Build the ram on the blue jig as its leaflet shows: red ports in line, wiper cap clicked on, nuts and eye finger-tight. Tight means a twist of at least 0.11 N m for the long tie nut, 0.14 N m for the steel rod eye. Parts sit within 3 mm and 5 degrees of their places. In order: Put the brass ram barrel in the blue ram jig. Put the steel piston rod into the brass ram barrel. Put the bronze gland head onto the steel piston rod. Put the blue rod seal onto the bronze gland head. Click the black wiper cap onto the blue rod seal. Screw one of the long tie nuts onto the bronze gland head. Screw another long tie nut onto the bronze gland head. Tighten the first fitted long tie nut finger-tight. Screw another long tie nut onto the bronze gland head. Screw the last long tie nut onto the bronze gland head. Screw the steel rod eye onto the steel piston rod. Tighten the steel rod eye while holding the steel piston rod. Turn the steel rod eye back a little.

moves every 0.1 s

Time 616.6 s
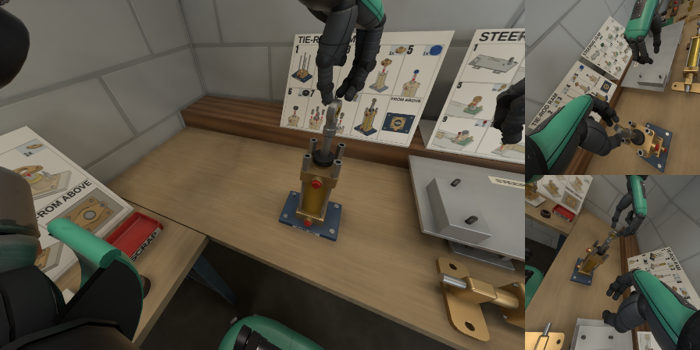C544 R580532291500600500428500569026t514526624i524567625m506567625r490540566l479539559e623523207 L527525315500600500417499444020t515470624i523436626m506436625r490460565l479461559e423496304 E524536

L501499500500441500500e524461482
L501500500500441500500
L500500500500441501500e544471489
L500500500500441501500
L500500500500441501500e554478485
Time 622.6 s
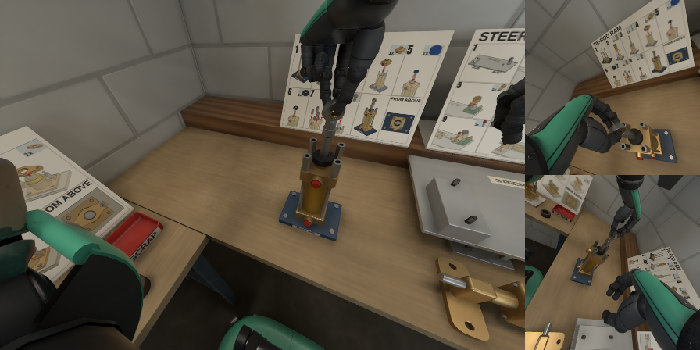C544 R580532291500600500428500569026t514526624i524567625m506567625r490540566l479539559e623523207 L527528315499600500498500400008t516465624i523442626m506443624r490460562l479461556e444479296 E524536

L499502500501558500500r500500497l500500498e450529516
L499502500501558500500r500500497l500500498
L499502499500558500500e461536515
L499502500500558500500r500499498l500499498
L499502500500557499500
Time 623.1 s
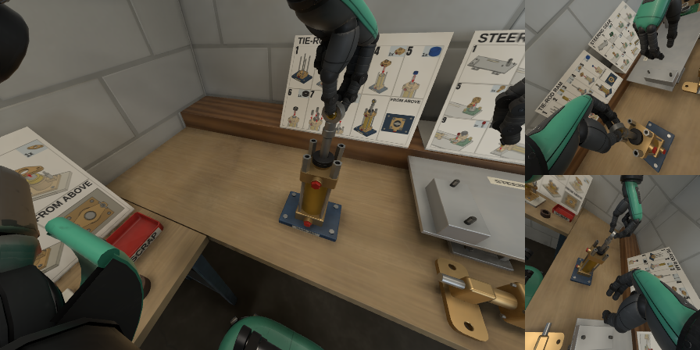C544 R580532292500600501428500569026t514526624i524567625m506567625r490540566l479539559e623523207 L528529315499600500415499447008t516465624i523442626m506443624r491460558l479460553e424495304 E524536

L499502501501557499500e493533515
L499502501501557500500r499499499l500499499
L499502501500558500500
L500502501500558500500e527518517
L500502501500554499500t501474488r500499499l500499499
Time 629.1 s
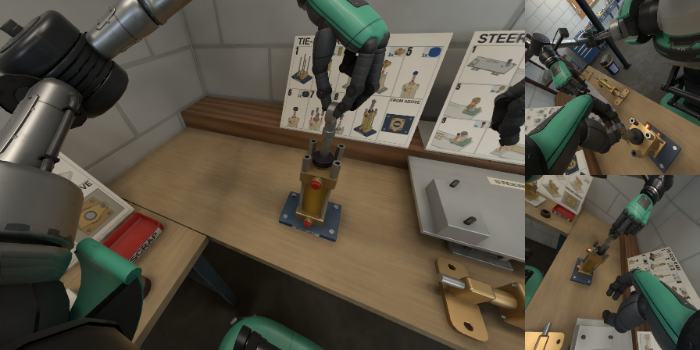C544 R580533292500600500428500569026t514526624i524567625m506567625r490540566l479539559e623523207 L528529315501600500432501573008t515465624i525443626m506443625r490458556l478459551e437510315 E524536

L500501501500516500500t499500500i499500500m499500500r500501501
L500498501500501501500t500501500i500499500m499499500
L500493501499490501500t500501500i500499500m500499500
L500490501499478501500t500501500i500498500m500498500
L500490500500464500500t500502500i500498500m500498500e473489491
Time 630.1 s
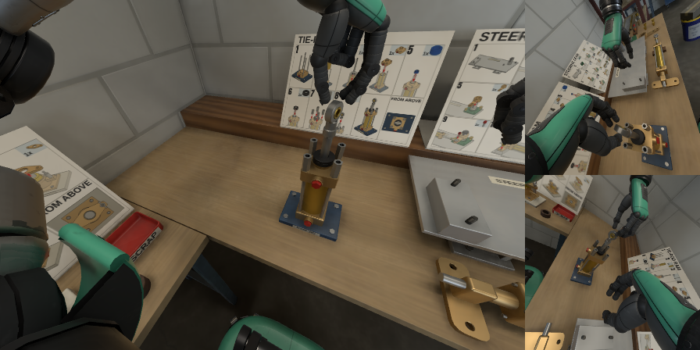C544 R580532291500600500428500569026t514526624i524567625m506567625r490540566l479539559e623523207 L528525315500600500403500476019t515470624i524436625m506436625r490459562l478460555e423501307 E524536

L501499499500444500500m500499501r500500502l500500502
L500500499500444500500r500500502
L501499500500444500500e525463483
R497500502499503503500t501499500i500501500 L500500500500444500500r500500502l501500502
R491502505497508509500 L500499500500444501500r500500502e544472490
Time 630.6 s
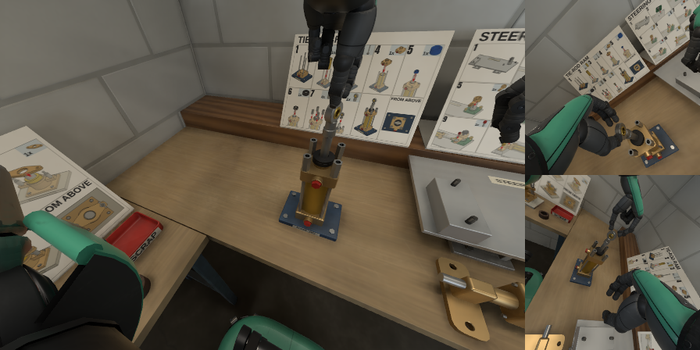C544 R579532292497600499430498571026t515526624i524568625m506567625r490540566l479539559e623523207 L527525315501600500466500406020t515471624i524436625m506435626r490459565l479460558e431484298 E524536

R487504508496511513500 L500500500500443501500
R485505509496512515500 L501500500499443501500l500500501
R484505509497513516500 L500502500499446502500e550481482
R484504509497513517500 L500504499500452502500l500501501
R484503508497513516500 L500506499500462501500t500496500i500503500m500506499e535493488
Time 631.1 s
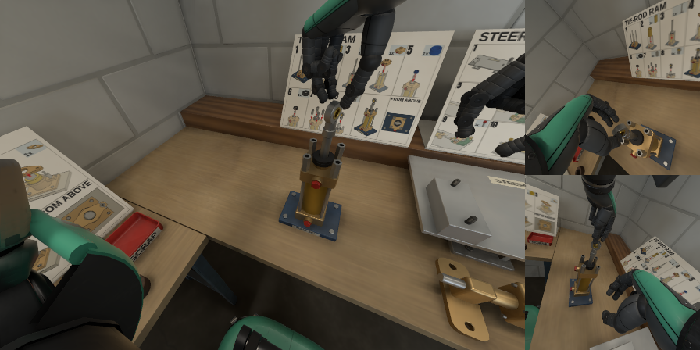C544 R570534296470595496449487585027t515526624i524568625m506567625r490540566l479539559e623526206 L527526315500600500554500416020t515470624i524436625m506436626r490460566l479461559e454475292 E524536

R483504508496513516500 L500509499500473501500
R483505508496513516500 L499508501500484501500t500496500i500504500m500505500
R483505508496513516500 Lt500496500i500504500m500504500
R484505508497513516500 L500501500500505500500t500501500i500504500m500499500
R484505508497513516500 L500502499500520500500i500504500
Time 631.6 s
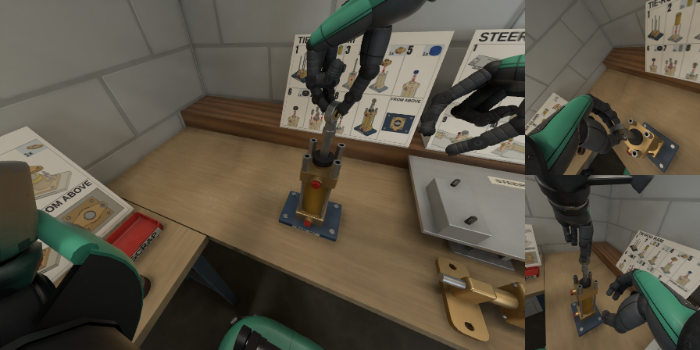C544 R561536301444583500474483595027t515526624i524568625m506567625r490540566l479539559e623529204 L527528316499600500565501424012t515468624i524441625m506441625r490460566l479461559e460475291 E524536

R484505508497513516500 L499502500500534500500t500499500i500499500m500501500
R483505508496513516500 L499501500500547500500t501488497i499504498m500506498r500500499l500499499e459506510
R482505507496513516500 L499500499500554500500t502477492i498510496m499511495r500500497l501500497
R482505507496513516500 L499500499500556499500t503472488i497514495m499513494l501500497e449518514
R483505507497513516500 L499500500500556499500t502473489i497514495r500500497l501499497
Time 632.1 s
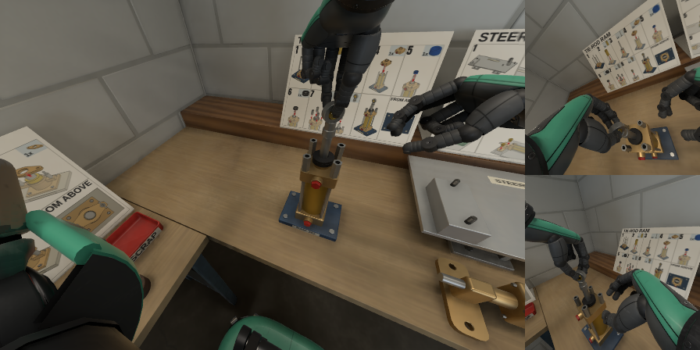C544 R551538305424564510501486599027t515526624i524568625m506567625r490540566l479539559e624531202 L527529316499600500485500401008t516465624i523441625m506443625r490460563l479461557e440480297 E524536

R483506507496513516500 L500500500501556499500i497515494r500500497l501500498
R483506507496513516500 L499500500501556500500t501474489i498515494r500500497l500500498e460535514
R482505507496513516500 L499500501501556500500r500500497l500500498
R482506507497513515500e500498505 L499500501500556500500
R482506506497512514500e500499507 L499500501500556499500t500474489r500499497l500499498
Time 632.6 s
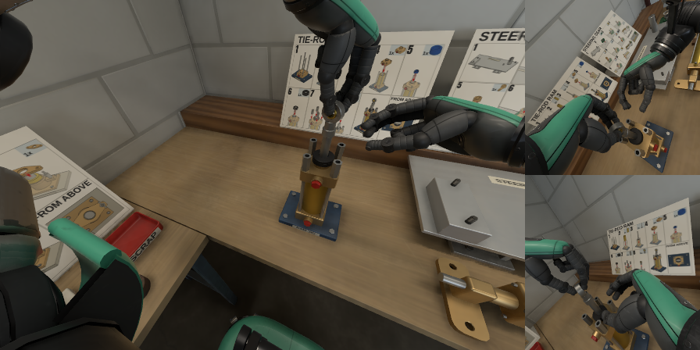C544 R542541309414543525526496596027t515526624i524568625m506567625r490540566l479539559e624531202 L527529315499600501409499458008t516465624i523441625m506443625r491460559l479460553e423497304 E524536

R483505505497508511500e499501511 L500500501500556499500
R484505505498504506500 L500500501499556500500
R486504506 L500500501499556500500r499499499l500499499
R486506506 L500500501499556500500e532517517
R489505505 L500500501499545500500
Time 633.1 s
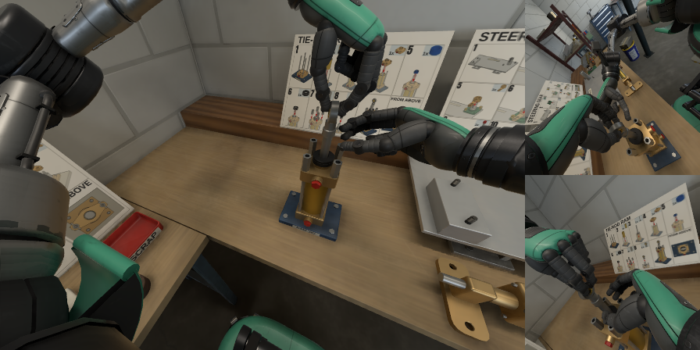C544 R534543312412537529531500595027t515526624i524568625m506567625r490540566l479539559e623533209 L528529315500600501414500551008t516465624i524441625m506443625r490458557l478459551e430508312 E524536

L500500501499524500500r500499499l500499499
hold
hold
hold
R494502502 L500500501500513501500
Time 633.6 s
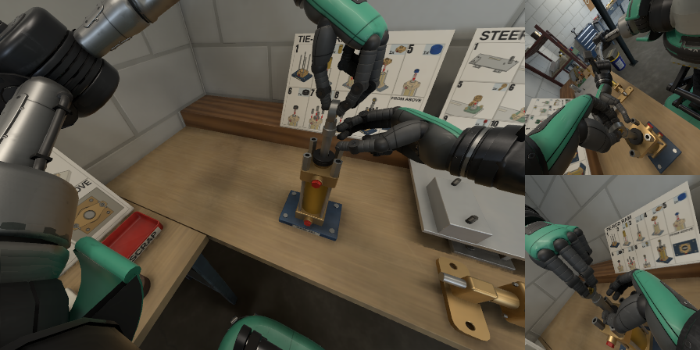C544 R533543313412537529532500595027t515526624i524568625m506567625r490540566l479539559e623534211 L527529315501600500422500562008t516465624i524441625m506443625r490458556l478458551e434510314 E524536

R488505504 L500500501500524500500t499480492i498511496m500509495
R486506505 L501500501500521500500t500493498i499504499m500503499
R488506505 Lt500501500i500499500m500499500
R492503503 Lt500501500i500499500
R496501501 Lt499502500i500499500m500498500
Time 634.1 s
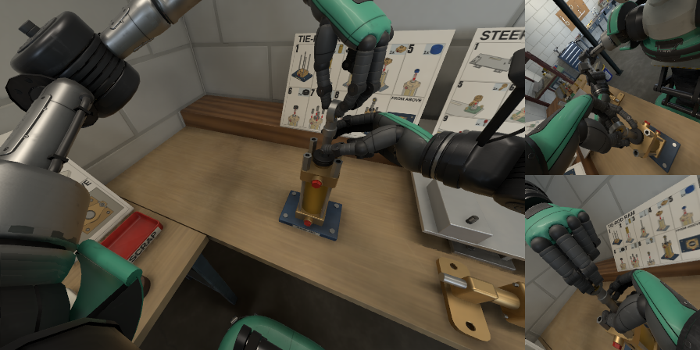C544 R528545314412537529532500595027t515526624i524568625m506567625r490540566l479539559e622536216 L528529315501600500438500578012t517467624i524438626m506441625r490458556l478458551e441511315 E524536

Lt499502500i500499500m500498500
Lt499504500i500497500m500496500
hold
Lr500500501
L499498499500498500500i500500499m500498500r500503503l500501501e497495498
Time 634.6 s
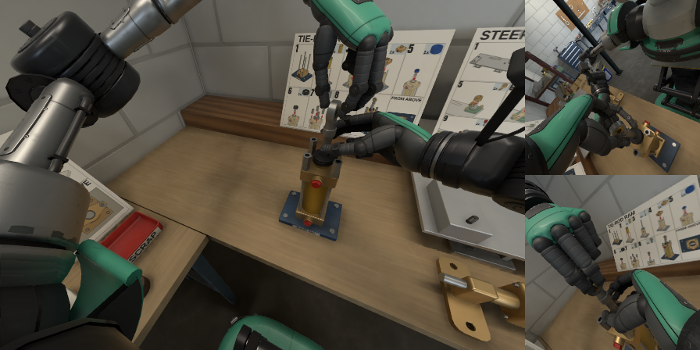C545 R528545314412537529532500595027t515526624i524568625m506567625r490540566l479539559e622537217 L528529315501600500438500578020t516471624i524435626m506437625r490458556l478458551e441511315 E524536

R501499500e500496499 L499493499500492500500i500501500r500502506l501502505
L500489500500482500500t499500500r500501504l501503505
L500489500500467500500r500500503l501501505
L499494499500454500500r500500502l500501504
L499496499500446499500r500500502l500500503e464486484
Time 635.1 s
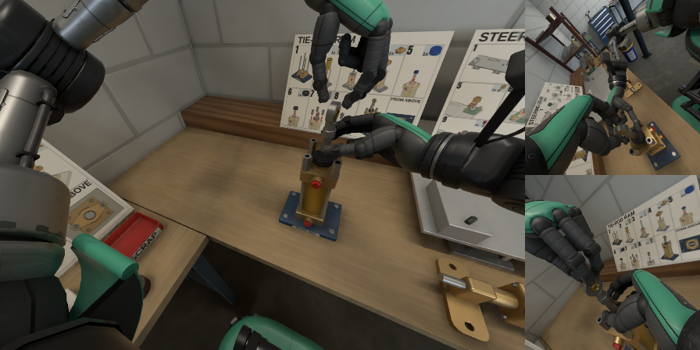C544 R528546315412537529532500595027t515526624i524568625m506567625r490540566l479539559e622536216 L528526315499600501407499537020t515471624i524436626m506436625r490460563l479461558e432507312 E524536

L499498499500443499500r500500502e468481481
R500500500 L500499499499442499500r500500502l500500501
L500499499499442499500r500500502e489472480
L500500499500442500500r500500502
Rt500503500i500496500m500497500 L500500499500442500500
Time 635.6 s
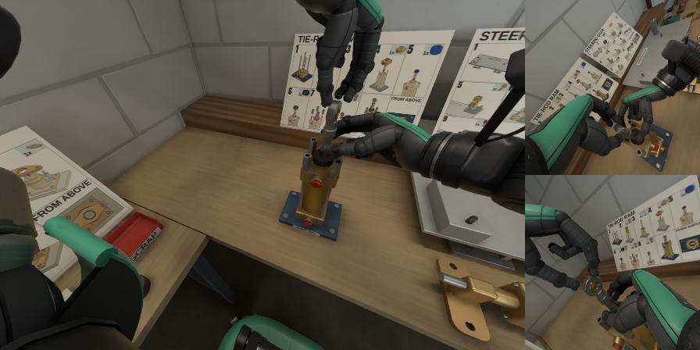C544 R528546315412537529532500595027t515526624i524568625m506567625r490540566l479539559e622536217 L527525315500600499420499440020t515471624i524436626m506436625r490460566l478461559e423495303 E524536

Rt500504500i500495500m500496500 L501499500500442500500e527461482
Ri500495500m500496500 L500499500500441501500e538466487
Rt500503500i500495500m500496500 L500499500501441501500
Rt500503500i500495500m500496500 L501500500500441501500
Rt499503500i500495500m500496500 L501500500500441501500e554478484
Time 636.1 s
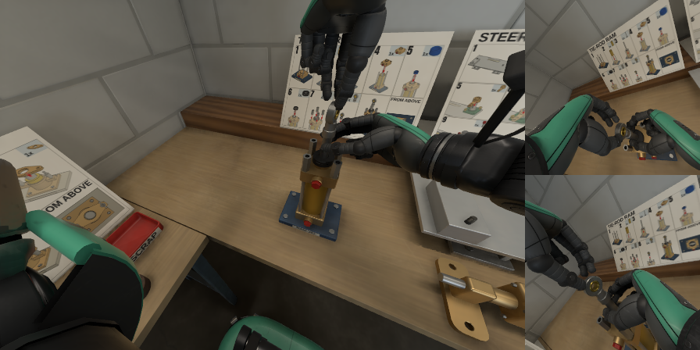C544 R528546315412537529532500595014t516531624i524560625m506561625r490540566l479539559e622536217 L527525316501600499510499401020t515471624i524436626m506436625r490460566l478461559e441480296 E524536

Rt499503500i500495500m500496500 L500501499500443502500e553481481
Rt500499500m500495500 L500503499500448502500
Rt501509497i499495498m500496498r500500499 L500506500500456501500t500496500i500505500m500504500e539497490
Rt503525491i497489495m499490495r500500497l500501498 L500513500500468501500t500495500i500506500m500505500
Rt504536483i496483492m499485491l501500497 L500515500500480501500t500495500i500506500m500505500
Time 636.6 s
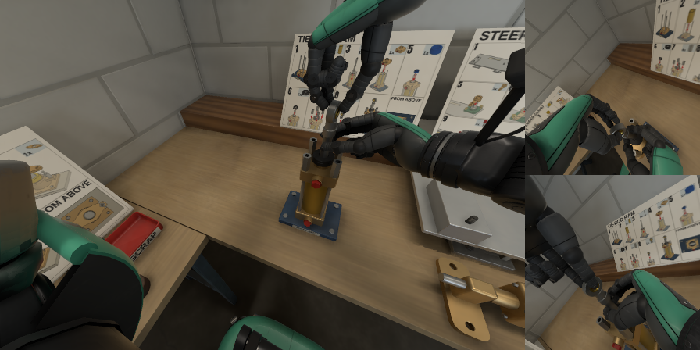C544 R528546315412537529532500595009t515533624i523557625m506558625r490540564l479539558e622536217 L527529315500600500576500435013t515468624i524441626m506440625r490460566l478461559e462475290 E524536

R500501499t504536483i497482492m499484491r500500497l501500497 L500510499500491500500t500498500i500507500m500505500
R500503499t505536482i497481491m499483490r500500497l501500498 L499504499499497500500t500501500i500502499m500505500
R500503500m498483491r500500497l500500498 Lt500497499i499504498m500501499
Ri495482492r500500497l500500498 L501501499500503500500t502481494i498510496m499507496r500500498l501500499
Rr500500497l500500498 L501503499500513500500t504468486i496517493m499513492r500500497l501500497
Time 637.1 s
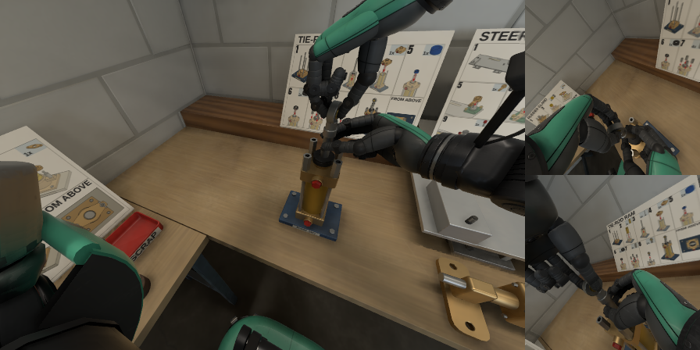C544 R528546315412537529531500595008t516534624i525557625m505558625r490540560l479539554e622536216 L527531315500600500578500437007t515464624i524443626m506443625r490460565l479461559e463476291 E524536

L501504500500524500500t505464481i495521491m499517490r500500497
Rr500501498l500501498 L500503500500534500500t504466482r500500497l501500497e473499505
L500502499500539500500i494522490m500515492r500500497
L500501500500540500500m501515492r500500497l500499498
Rt502536482r499501499l500501499 L501502500500538500500r500500497l500500498e466507508
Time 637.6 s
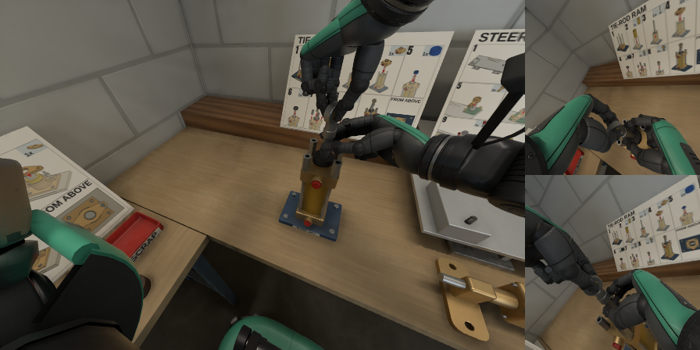C544 R528546315412537529532500595008t517534624i527556625m505557624r490541557l479540552e622537217 L527532316499600501529501404004t517462623i520441626m506445623r490460560l479460554e451477294 E524536

L500501500500534500500i498524489m498514493l500500498
L499501499500531500500t501468483i499526488r500499497l500499498
Ri493482491r500502499l500501499 L499501500499528499500t499469484
L501501499499525499500t495469484l500499499
R500501499500500500500 L501501499499521500500t494469484i495525488r499499499l500499499
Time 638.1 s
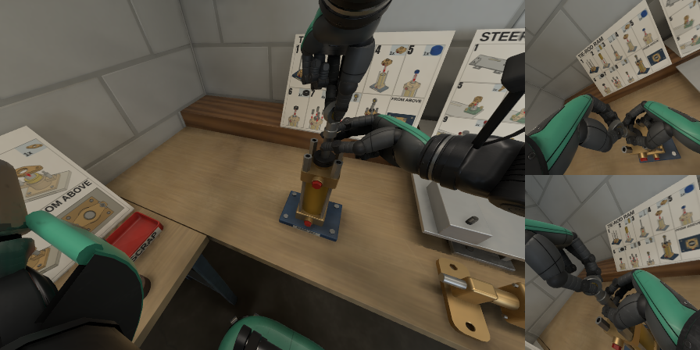C544 R528547315412538530532500595007t518532624i529554624m505556623r490543556l478542550e622537216 L527532316499600501481501402004t522462623i524441627m509446624r490459557l479459552e438482298 E524536

Rm501487494 L501501499500517500500e485508503
hold
Rt499537481m500488495 Lt493468484m496512494r500498499
Rm498489496
Lt492468484m497511494
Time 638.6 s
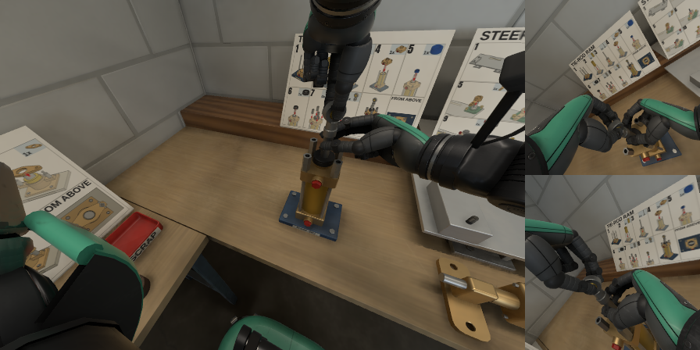C545 R528547315412538530532500595007t519532624i529554624m507556623r490543556l478542550e622537217 L527531316500600502471501404003t521462623i524441626m506447623r490457556l478459551e434483298 E524536

R500499498t498526490i492488495m498493498 L500500499499502500500t496479491i497517493m499507496
R501497498t499506498i498498499m500498499 L501498499t499495498i499504499m500501499r500501500
R501496498t501499500i501500500m501500499 L501497499t500501500i500499500m501499500
Rt501498500i502501500m501500499 Lt500501500i499499500m501498500
Rt501498500i502501500m501501500 L500497499t500501500i500498500m501498500
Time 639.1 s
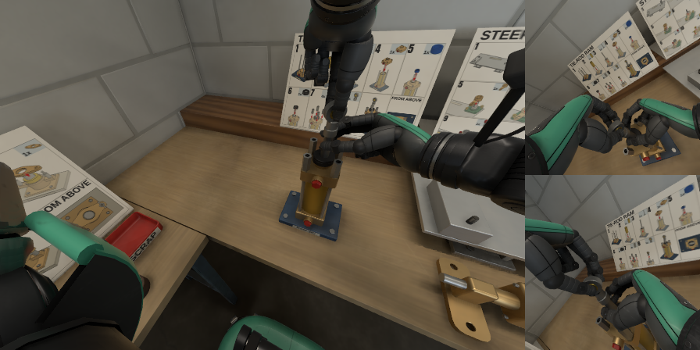C545 R528546315412538530532501595012t519530624i529556625m508558623r490543556l478542550e622536216 L527531315499600501470501405009t522465624i524439627m507444624r490458556l478459551e434483298 E524536

Rt500498499i501502499m501501499 Lt500501500i500498500m501498500
Rt496510497i495496499m498499500r500497510l501497509 L500498499499496500500t498506500i500493499m500493500r500501502l500501501
Rt498525492i492489497m497492498r500498507l501498507 L500499499499483500500t495508500i499496499m499492501r500501506l501503503
Rt501536484i492483493m497486494r500500502l501500502 L500500499500471500500t493503501i499509499m498503502r500501510l501502508
Rt504535484i495481492m499485493r500500497l501501498 L501500499500465500500t495501501i500507499m499503501e531483489
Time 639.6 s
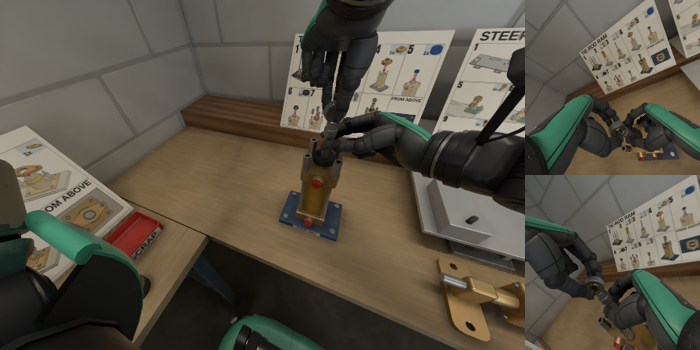C544 R528545315412538529532500595008t516535623i523557625m505559624r490541562l479540556e622536217 L527530315500600500496500400017t516472624i524439626m506440626r490460564l479461557e439481297 E524536

Rt504532485r500500497l501501498 L501500500500468500500t498500500i500507499m500505500
Rt504534483i496481491m500484492r500501497l500500498 L501500500500481500500t500498500r500500501
Ri493483492r500501497l500500498 L500500499500493501500t501488497i499506498m500506497r500500499l500500499
Rm497486493l500500498 Lt502475492i498511496m499512494r500500497l500500498
Ri493484493r500501498l500501498 Lt504466484i497516493m498518490l501500497
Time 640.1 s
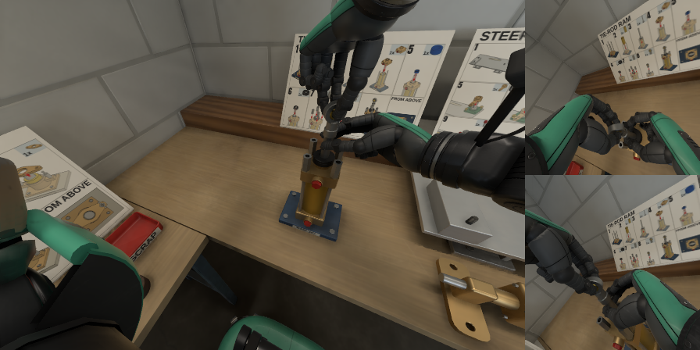C544 R528546315412538529532500595008t517534624i525555625m506558623r490542558l479541552e622536216 L527531315499600500520500402006t515465623i524445624m507442625r490459564l479461558e447477294 E524536

Lt504468484i496517493m498519490r500500497
Lt504468484i496517492m497520489r500500497l501499498
R501502499 Li497515493r500500497l500500498
R501503499 L501499499500503499500r500500497l500500498
R501503499 L501501498499512499500m499519490r500500497l500500498
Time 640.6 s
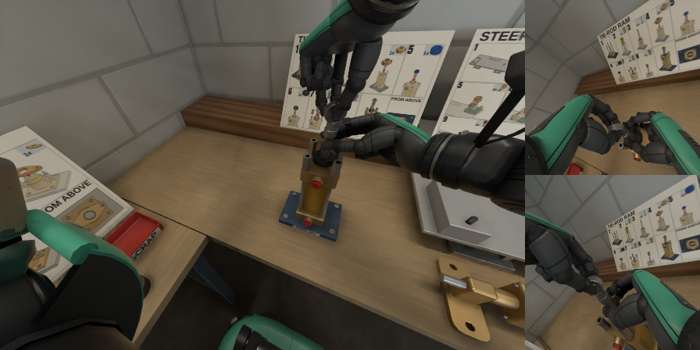C544 R528546315412537529532500595007t518534624i526555625m504557623r490543557l478541551e622536216 L527531316499600501517501402004t515464623i523447624m505443625r490460560l479461554e447477294 E524536

L501502499499521500500
L501502499499529500500r500499497l500499498e474512508
L502502499500534500500
L502502499500535500500t500468484m498516491
Rt500535483i493483492r499501499 L502502498499534500500i497517492m498514492r499499499l500499499
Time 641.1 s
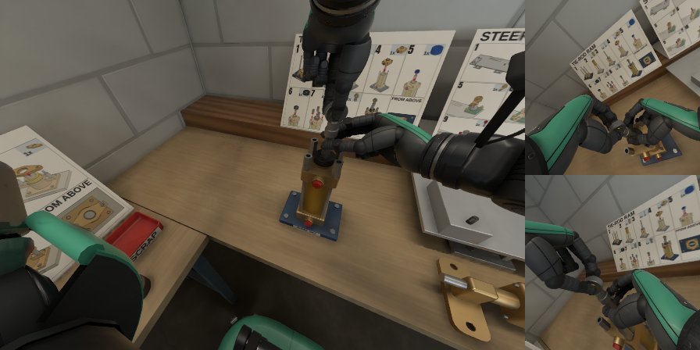C544 R528546315412537530532500595007t518534624i526555625m504557623r490543557l478541551e622536216 L527531316500600501467501406002t522464623i522445624m505448623r490459557l479460552e435484298 E524536

L503502498499531500500e476518508
L503502498499529500500t494469484i498517492m500511494r500499499l500499499
Ri501480490 L502502497499525500500
L502502497499522500500t492469484m501510494r500499499
Rt499535483m501488495 L502502497499519501500
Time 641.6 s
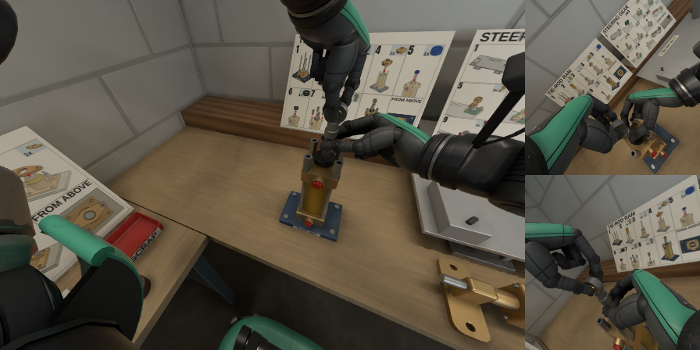C544 R528546315412538530532499595007t519533624i520555624m504556621r489543556l478541551e622537216 L527531316500600501431501428002t523464623i523445625m504449623r490457556l478458551e425492302 E524536

L502502496500516501500
Rt497536482i500482492 Lt490469484
L502502496499505500500
Rm501490497 Lt488469484m500509495
R502503498t496536482i502480491
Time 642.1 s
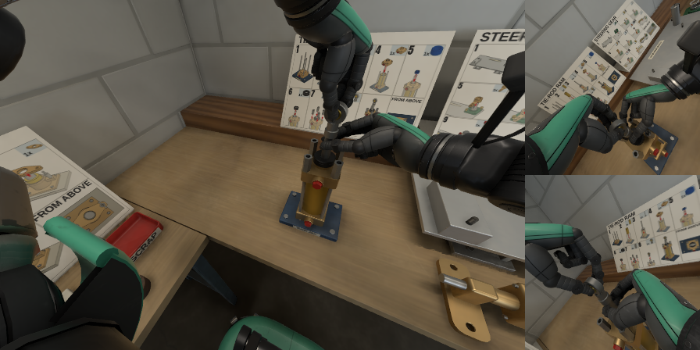C544 R528546315412538530532499595007t518533624i517555624m505556621r489543556l478541551e622537216 L528532316501600502424502435002t523464623i523445625m506449623r490457556l478458550e423495303 E524536

Rt497525490i503485493m501493498 L501501496t496480492i498511496m500506497
R502500498t499506498i500497499m500498499 L501498496t497495498i500503499m500502499
R502498498t499499500i497501500m499500500 L501496496t500501500i500499500m499500500
Rt499499500i497502500m499501500 L502496496t500501500i501499500m499499500
Rt499499500i499502500m499502500 Lt500501499i500499499m500499499
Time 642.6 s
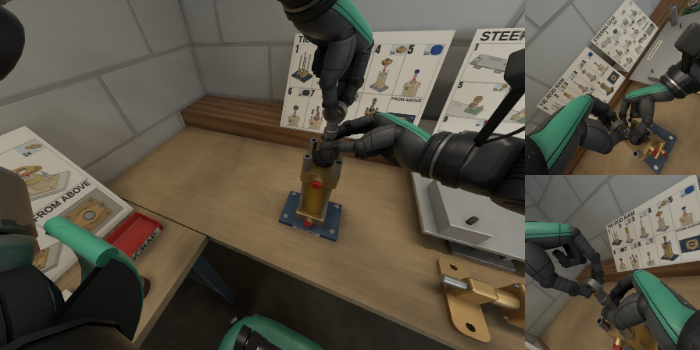C545 R528546315412538530532500595012t518530625i518557625m504557622r489543556l478541551e622536216 L527531316500600501423501436008t523467623i523441626m505447624r490457556l478458550e423495303 E524536

Rt500499499i499502500m500502500 Lt500501499i500500499m500498499
R503498498t498494499i500509500m500510502r500498503l500499502 L500499497500498500500t497505500i500496499m500491500r500501502l500501501
R510495496i503511500m501511503r500499503l501497503 L500499498500490500500t494507501i500495500m500489501r500502506l501502505e504490495
R518492493t498497500i505509500m502508502r500498506l501498505 L500499499500483501500t492500502i501498501m501495502r500502510l501502509
R525490490i504503500m502502501r500500504 L500499499500480500500i501498500m501497501
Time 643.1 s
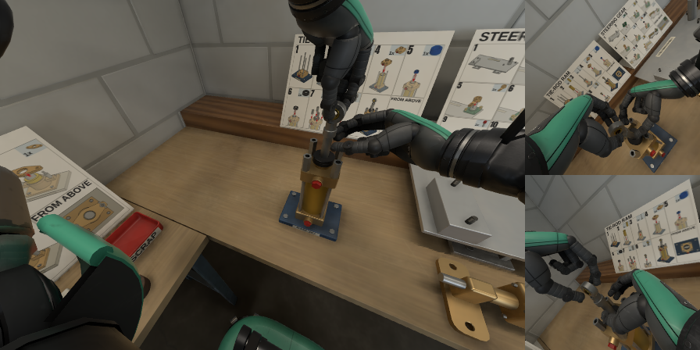C544 R533544313412537530532500595029t516525624i521569625m505569624r490541561l479539556e623534213 L527530315500600501434500425020t516471624i523436626m506437625r490460564l479461558e425492302 E524536

R528489489500499498500t499501501i503500500m501499501r500500502l500499503 L500500500500481500500t497495500i501499500
R528490490502494492500m500499501r500500502l500500502 L500500500500488500500t500494500m500498500l500500501
R526490491503489486500r500500502 Lt500495500
R525490491504485482500t499500500r500500502l501500502 Lt500496500
R523491490505482479500r500500502 Lt500499499m500501500
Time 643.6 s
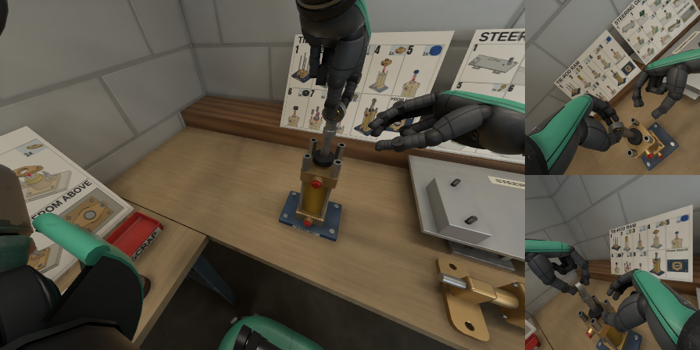C544 R547539308418554518516491598028t515525625i523568625m506568625r490541564l479538559e624529201 L527530315500600501446501416016t515465625i524435625m506435625r490460566l479461560e428489301 E524536

R524492489506481477500l500500501 Lt501490496i499505499m500505498r500500498l500500499
R524492489506481477500r500499501 L500500500500499500500t502481493i498509498m500509497r500500497l500500497
R523491489505481477500 L500500500500494500500t502477491i498511497m500510496r500500497l501500497
R523492489505481477500r500499501 L500499501500489500500i499508497r500500497
R523492489505481477500 L500498501500487500500i499509497m499508497r500500497l501499498
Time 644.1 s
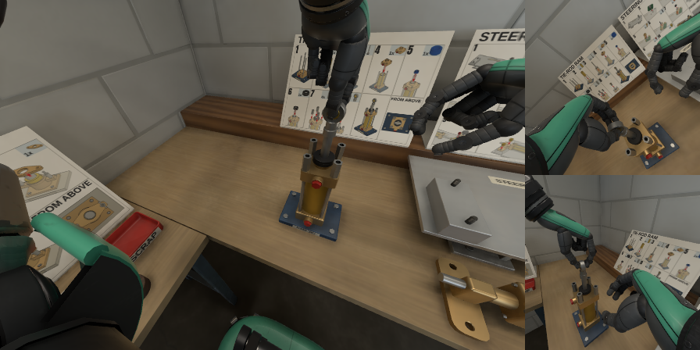C544 R560536301442581501478482596028t515525625i523568625m506568625r490540566l478539560e624528202 L527531315500600501454501411007t515462623i523440624m506439624r490460562l479461556e429487300 E524536

R523493489505481478500e499490507 L500498501499488500500i499508498r500500497l500500498e510490495
R522493489505481478500 L500498501499492500500i499507498r500500497l500500498
R523493489505482477500 L500498501500496500500i499506498r500499497l500500498
R522493488505482477500 L500499501
R522493488505482477500 Lt504479491r500499498l500499498
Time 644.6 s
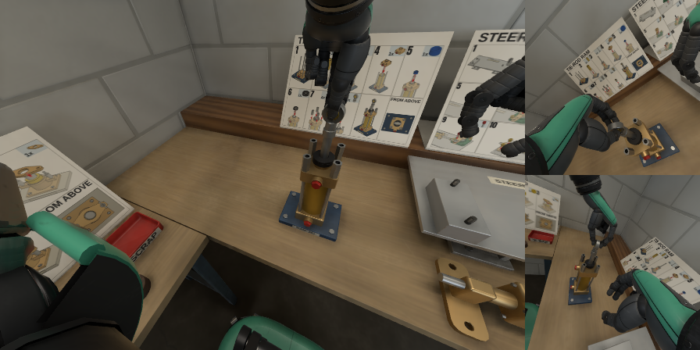C544 R573533295478598497442490581028t515525625i523568625m506568625r490540566l478539560e623524205 L527531315500600501463501407007t514462623i523441624m506439624r490459558l479460553e432485299 E524536

R521495488505482478500
R518495490504485481500
R511497494502491489500 Lm500509496r499499499l500499499
R504499498501496496500
hold
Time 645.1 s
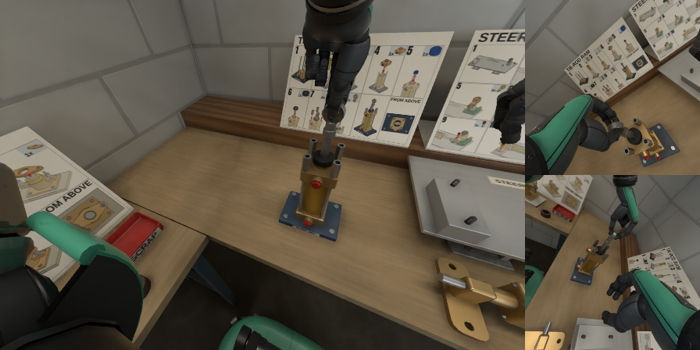C544 R580532292500600500427500569028t515525625i523568625m506568625r490540566l478539560e623522206 L527531315500600501463501407007t514462623i523441624m506439624r490458556l478458551e432485299 E524536

hold
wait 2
L500498501500498500500
L500498501500496500500
L500498501499494500500
L500498501499494500500
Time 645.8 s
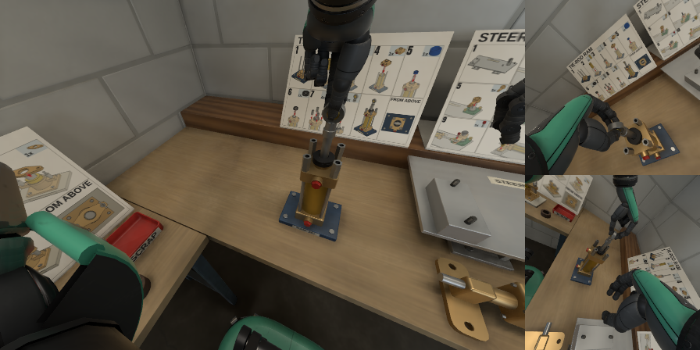C544 R580532292500600500427500569028t515525625i523568625m506568625r490540566l478539560e623522206 L527531315500600500468500405007t515462623i523440624m506439624r490458556l478458551e433484299 E524536

hold
hold
L500499501500506500500
L500499501500512500500t503484494i499505499m500506498
L500498501500511500500t501494498i500502499m500502499
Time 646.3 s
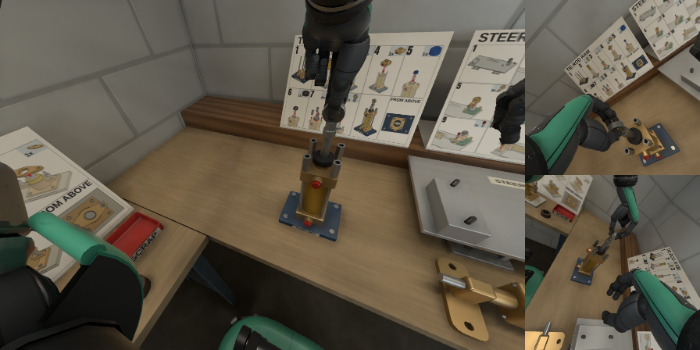C544 R580532292500600500427500569028t515525625i523568625m506568625r490540566l478539560e623522206 L527531316500600500463500407007t516462624i523440625m506440624r490458556l478458551e432485299 E524536

Lt499500500i500500499m500499500
Lt499501500i500499500m500498500
Lt499501499i500498500m500497500
R500499500 Lt499501499i500498500m500497500
Lt500505499i500495500m500495500r500501501l500501501
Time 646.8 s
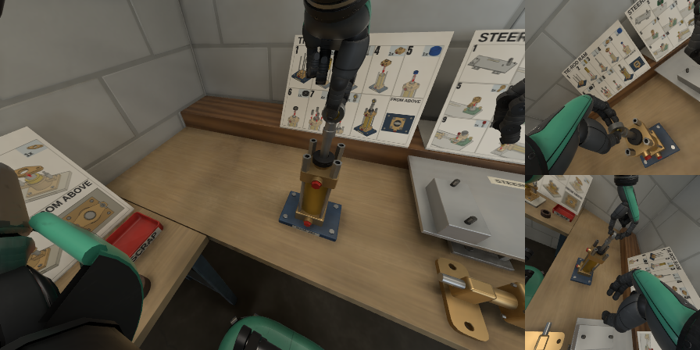C544 R580532292500600500428500569028t515525625i523568625m506568625r490540566l478539560e623522206 L527530316500600500459500409015t515466624i523437624m506436624r490458556l478458551e431486300 E524536

Lt500508500i500496501m500496501r500501504l500502504
Lt500509501m500498502l500501503
Lt500505501m500500501r500501507l501501505
Lt500501500l501501504
Lt500499500i501499500r500500504l501501504
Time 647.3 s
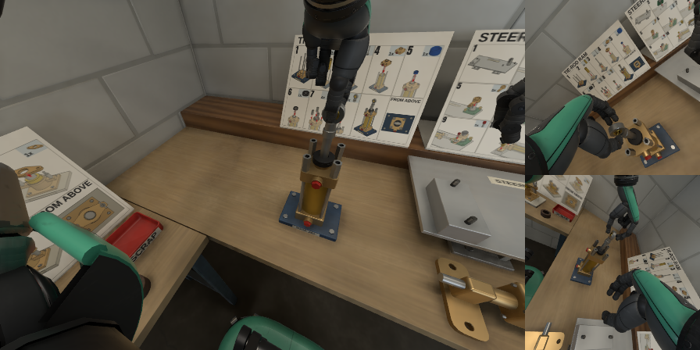C544 R580532292500600500427500569028t515525625i523568625m506568625r490540566l478539560e623522206 L527530316500600500459500409026t515474624i523433625m506433625r490460564l478461558e431486300 E524536

Lr500500502
hold
L500498499
L500495499
L500492500
L500488500
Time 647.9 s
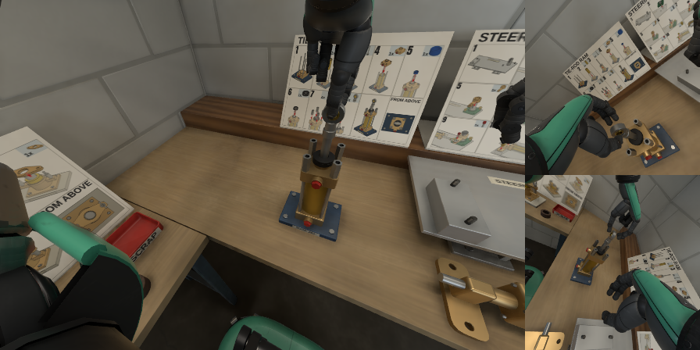C544 R580532292500600500427500569028t515525625i523568625m506568625r490540566l478539560e623522206 L527528316500600500459500409026t515474624i524432625m506433625r490460566l479461559e431486299 E524536

L499483500
L499480500500502500500e499494494
L497479501500504500500
L489480504500508500500
L478482509500512500500
